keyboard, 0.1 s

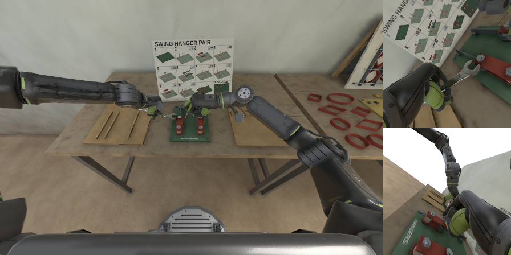R -17 373 373, -61 79 2, -79 -61 1, 0, tips 21 44 80, 17 48 125, 6 44 75, -10 40 66, -22 38 60. L -165 428 441, -5 100 9, -31 7 -95, 5, tips 18 -32 106, 18 -59 108, 7 -45 62, -10 -43 56, -22 -42 50. Base. Head 0 50. Camera 462, 0 77 64, 100 0 0

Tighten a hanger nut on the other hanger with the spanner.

L> d2 f3 x5
